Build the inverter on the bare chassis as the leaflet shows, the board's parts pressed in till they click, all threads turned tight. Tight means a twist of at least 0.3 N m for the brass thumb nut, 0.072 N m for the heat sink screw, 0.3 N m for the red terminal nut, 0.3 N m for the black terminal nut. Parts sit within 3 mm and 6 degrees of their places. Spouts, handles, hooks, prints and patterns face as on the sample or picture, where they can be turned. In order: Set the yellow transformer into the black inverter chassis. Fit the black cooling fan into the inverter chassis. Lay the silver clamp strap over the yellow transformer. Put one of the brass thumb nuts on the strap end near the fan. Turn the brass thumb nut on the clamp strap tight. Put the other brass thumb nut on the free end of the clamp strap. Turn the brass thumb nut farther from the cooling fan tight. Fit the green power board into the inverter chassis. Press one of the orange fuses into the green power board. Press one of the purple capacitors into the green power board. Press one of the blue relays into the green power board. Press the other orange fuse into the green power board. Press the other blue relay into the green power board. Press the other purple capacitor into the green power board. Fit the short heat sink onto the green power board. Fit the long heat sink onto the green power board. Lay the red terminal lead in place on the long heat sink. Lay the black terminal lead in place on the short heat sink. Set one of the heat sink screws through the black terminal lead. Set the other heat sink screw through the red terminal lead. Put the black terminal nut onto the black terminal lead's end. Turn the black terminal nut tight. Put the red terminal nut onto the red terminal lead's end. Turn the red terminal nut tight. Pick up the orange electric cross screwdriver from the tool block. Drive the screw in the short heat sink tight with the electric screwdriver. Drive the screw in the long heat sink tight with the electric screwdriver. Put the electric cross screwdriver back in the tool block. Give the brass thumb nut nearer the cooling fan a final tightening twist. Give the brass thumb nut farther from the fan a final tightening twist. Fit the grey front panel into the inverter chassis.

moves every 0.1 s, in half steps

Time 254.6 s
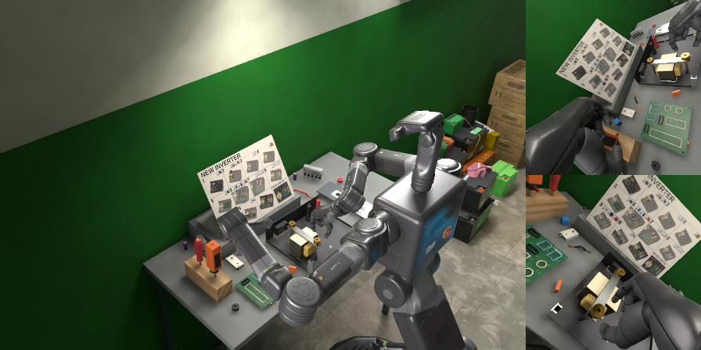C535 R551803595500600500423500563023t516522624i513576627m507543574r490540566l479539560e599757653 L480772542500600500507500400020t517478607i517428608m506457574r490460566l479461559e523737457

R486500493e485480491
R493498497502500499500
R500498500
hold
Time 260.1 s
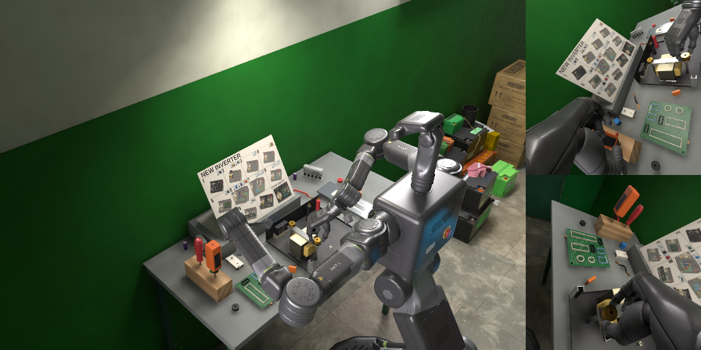C535 R549811594500600500400500494013t515526625i515565627m507543574r490540566l479539560e611749665 L480772542500600500507500400020t517478607i517428608m506457574r490460566l479461559e523737457

Rt502518495i503480492m500500498r500500499l500500499
Rt504535486i506464482m500500497r500500497l501500497
Rt506545476i509456471m500500497
Rt505544477i509457473m500500497r500500497l501501497
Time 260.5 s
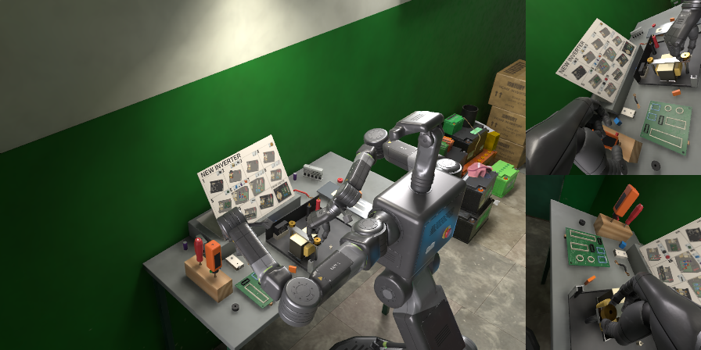C535 R549811595500600500400500494009t517529624i516562626m507544571r490540563l479539557e611749665 L480772542500600500507500400020t517478607i517428608m506457574r490460566l479461559e523737457

Rt504544477i508456472m500500497r500500497l501500497
Rt504542478i509455472m500500497l500500498
Rm500500497r500500497l500500498
Ri510454472m500500497l500500498
R500496500500502500500i510453472m500500497r500501497l500501498
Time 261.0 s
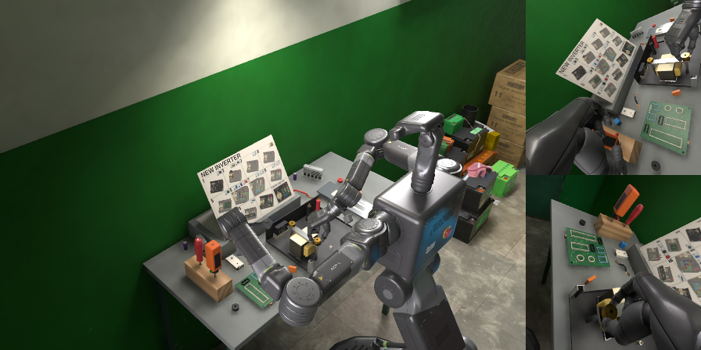C535 R549811594500600500400500494009t516530624i515563626m507544567r491540559l479539554e611749665 L480772542500600500507500400020t517478607i517428608m506457574r490460566l479461559e523737457

R500496500500516500500
R500496500500532500500m500500497r499501498l500501499
R500496500501540502500
R500496500501540502500
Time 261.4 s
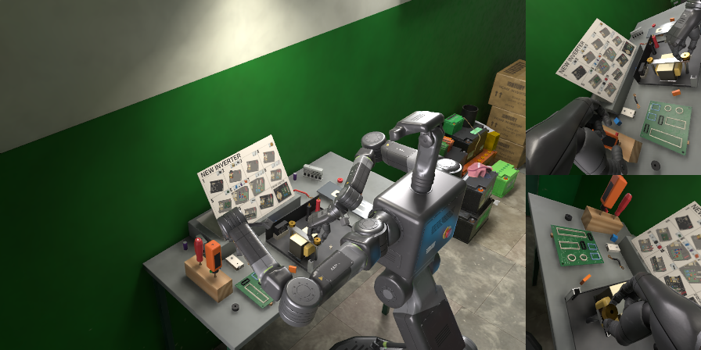C535 R549811594500600500401500513008t512530624i516563626m507544564r490541557l479540552e608752662 L480772542500600500507500400020t517478607i517428608m506457574r490460566l479461559e523737457

R499496503500526500500m500501499r500501499l500501499
hold
hold
R500496504500518500500t512541478r500501499
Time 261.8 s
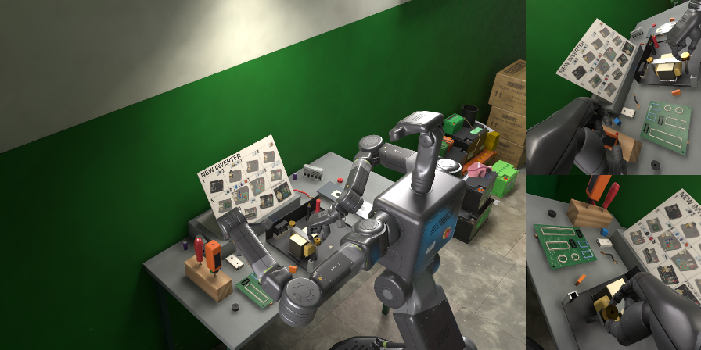C535 R549811594500600500403500524008t510531623i516563626m507545563r490542556l478541551e606754660 L480772542500600500507500400020t517478607i517428608m506457574r490460566l479461559e523737457

R500496504500536500500e474510474
R499496503502542499500
R499496503502540499500t514541478
R502496503500526500500
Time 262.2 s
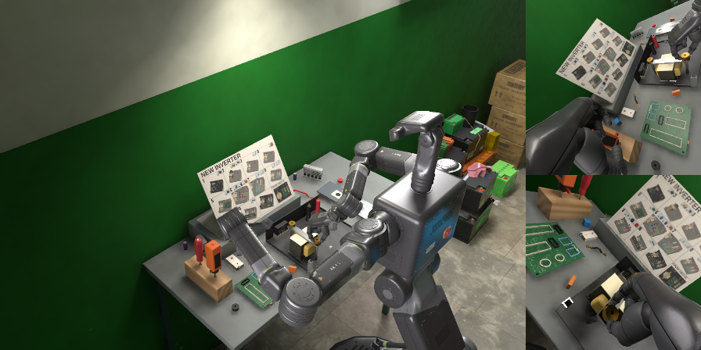C535 R549811594500600500413500550007t506531623i517562626m507545563r490543556l478541551e601757655 L480772542500600500507500400020t517478607i517428608m506457574r490460566l479461559e523737457

Rt518541478i509455472
hold
R502496503502500499500t520541477
hold
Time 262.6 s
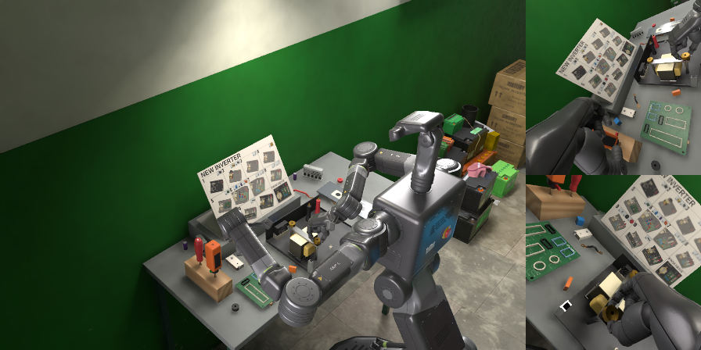C535 R549811594500600500415500553007t506531623i517562625m507545563r490543556l478541551e600757654 L480772542500600500507500400020t517478607i517428608m506457574r490460566l479461559e523737457

R504496502502504499500t521542477i509456473
R502496503500526500500
R502496503500544500500e473514465
R503496501500532500500t522543476i509456474
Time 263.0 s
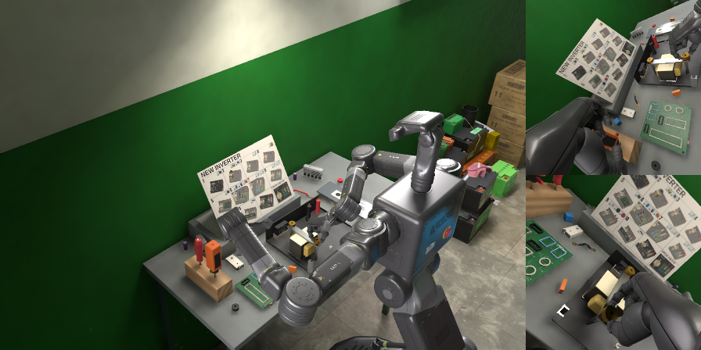C535 R549811595500600501425499567007t507531623i516561625m507545563r490543556l478541551e598759651 L480772542500600500507500400020t517478607i517428608m506457574r490460566l479461559e523737457

R500496496500512500500
Rt518541476i510459475
hold
R499498498500500500500
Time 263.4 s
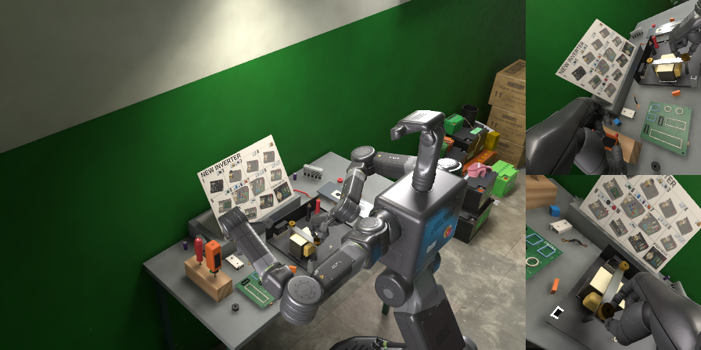C535 R550811596501600502429499571005t512532623i516560625m507545563r490543556l478541551e597760650 L480772543500600500507500400020t517478607i517428608m506457574r490460566l479461559e523736457

hold
hold
Rt503536480i508464476
Rt502533481i507468478
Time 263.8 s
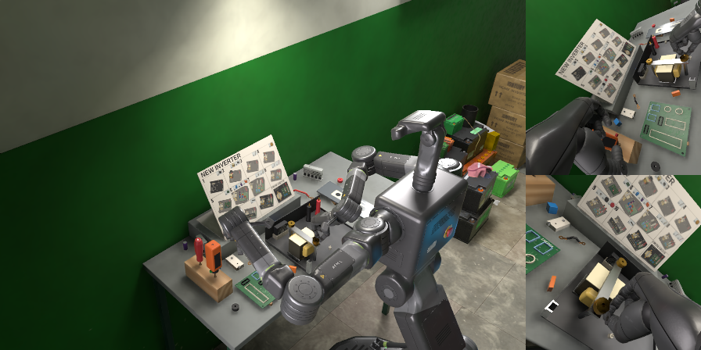C535 R552812597501600502430499571000t519540621i518548621m507545563r490543556l478541551e597760651 L480772543500600500507500400020t517478607i517428608m506457574r490460566l479461559e523736457

hold
hold
Rt504534480i508467476
Rt503531481i507469477
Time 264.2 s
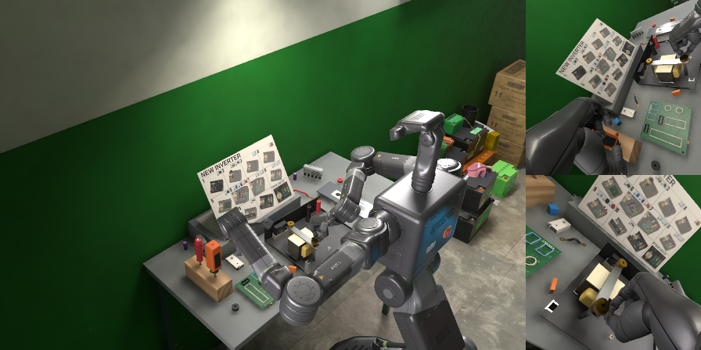C535 R550812596501600502430499571000t518540621i517548623m507545563r490543556l478541551e597760650 L480772542500600500507500400020t517478607i517428608m506457574r490460566l479461559e523736457

R496498493t501518491i504484490m500500502r500499502l500499501
Rt498494500i499510501m500499504r500498507l500499503
Rt498480503i498525504m499499510r500498506l500499505
Rt498480502i498525504l501499504
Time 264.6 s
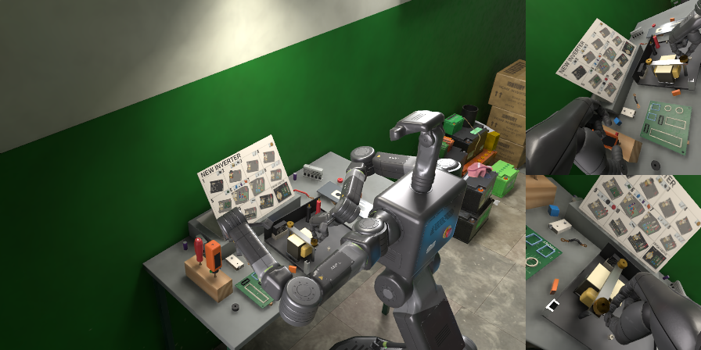C535 R550812596501600502430499571000t517538621i517552622m507544566r490541560l478540553e597760650 L480772542500600500507500400020t517478607i517428608m506457574r490460566l479461559e523736457

Rt499485502i499519503r500500502
Rt499495500i499506500m500500502r500500502l500500502
Rt499500501i499501500m500500501r500500502l500500502
Rt500501501m500500501r500500502
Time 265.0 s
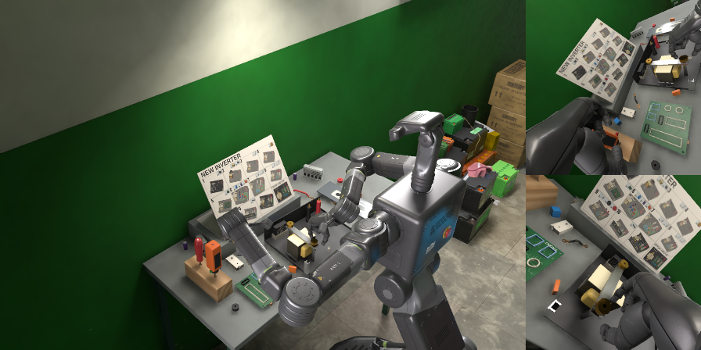C535 R550811595500600502429499571024t515520623i515575626m506544573r490540564l478540557e597760650 L480772542500600500507500400020t517478607i517428608m506457574r490460566l479461559e523736457

Rr500500502l500500502
Rt500501500
Rt500501500
Rt500501500l501499501
R500498500t500497500i500504500
R498496497498500501500t500497500
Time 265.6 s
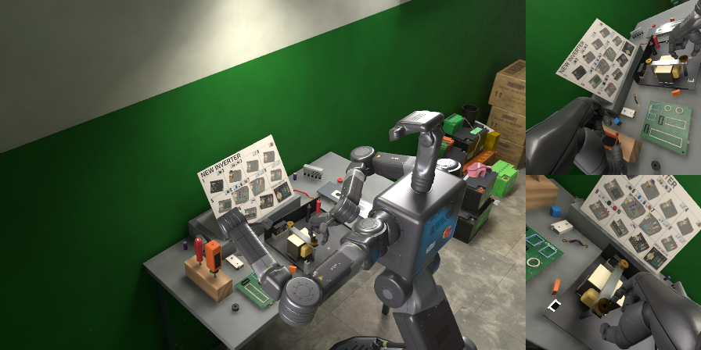C535 R550811595501600502429499571023t515521624i515576626m506544574r490540566l479539560e597760650 L480772542500600500507500400020t517478607i517428608m506457574r490460566l479461559e523737457

R497496495
R498496497i500500499
Ri500499500
Ri500498500
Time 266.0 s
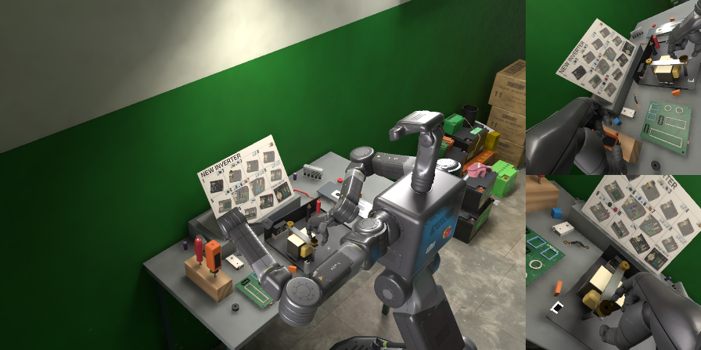C535 R549811594500600501429499571027t515519624i515578626m506544574r490540566l479539560e596760650 L480772542500600500507500400020t517478607i517428608m506457574r490460566l479461559e523736457

hold
hold
R503488501i500498499e496486500
R503478501498498501500e494472502
R502474499e492468503
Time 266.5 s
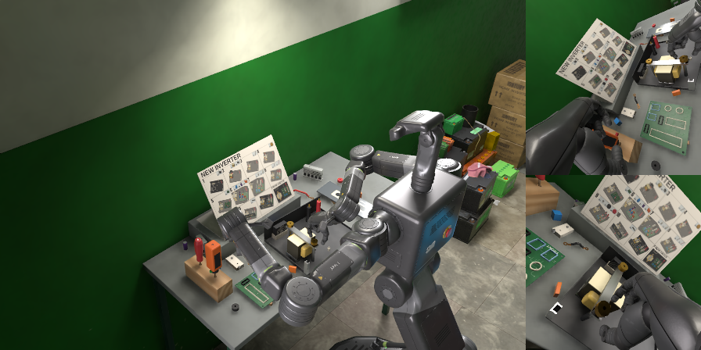C535 R549809594500600500429500570026t515519624i515575625m506544574r490540566l479539560e596757650 L480772542500600500507500400020t517478607i517428608m506457574r490460566l479461559e523736457

R501474502e492472498
R501474502499500498500i500499500e493468500
R501476502e494466502
R503486501
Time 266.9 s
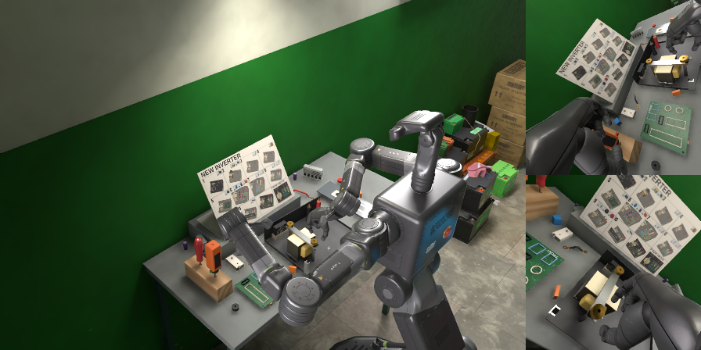C535 R549804594500600500429500570025t515519624i515575625m506544574r490540566l479539560e595750651 L480772542500600500507500400020t517478607i517428608m506457574r490460566l479461559e523736457

R503494501
hold
hold
R496498498t500502500i500497500
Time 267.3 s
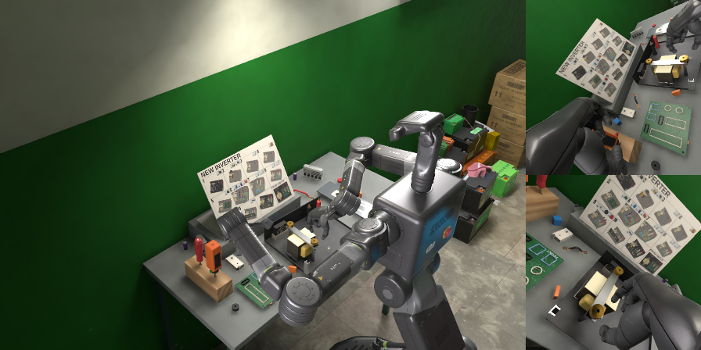C535 R549803594500600500429500570025t515519624i515574625m506544574r490540566l479539560e595749651 L480772542500600500507500400020t517478607i517428608m506457574r490460566l479461559e523737457

R490498495500502500500t500505499i500495499
R488498493t501520496i502481496m500500498r500500498l500501498
R491498494t500501500i500499500m500500501r499500500l500501500
R495498496501500502500t501512498i501488498m500500499r500500499l500500499
